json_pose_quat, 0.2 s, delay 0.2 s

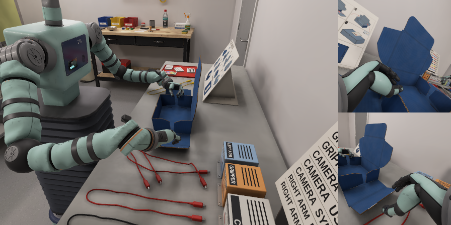R 500 -272 91, -10 57 -82, 91 38 15, 48, tips 12 9 104, 18 69 106, 3 70 105. L 497 132 77, 2 -97 -24, -99 0 -12, 11, tips 13 -28 104, 18 -51 105, 3 -52 106. Base. Camera 584 -822 532, -11 86 -50, 99 13 1
{"right": {"position": [0.500, -0.272, 0.091], "rotation": [0.202, -0.511, -0.805, -0.224], "gripper": 0.048, "thumb": [0.012, 0.009, 0.104], "index": [0.018, 0.069, 0.106], "middle": [0.003, 0.070, 0.105]}, "left": {"position": [0.497, 0.132, 0.077], "rotation": [0.403, 0.530, -0.583, 0.466], "gripper": 0.011, "thumb": [0.013, -0.028, 0.104], "index": [0.018, -0.051, 0.105], "middle": [0.003, -0.052, 0.106]}, "base": [0.000, 0.000, 0.000]}

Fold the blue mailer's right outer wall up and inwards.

{"right": {"position": [0.499, -0.272, 0.023], "rotation": [0.210, -0.518, -0.798, -0.225], "index": [0.018, 0.070, 0.106]}, "left": {"position": [0.498, 0.131, 0.068], "rotation": [0.409, 0.531, -0.580, 0.464], "gripper": 0.022, "thumb": [0.005, -0.020, 0.104], "index": [0.018, -0.050, 0.105], "middle": [0.000, -0.059, 0.107]}}
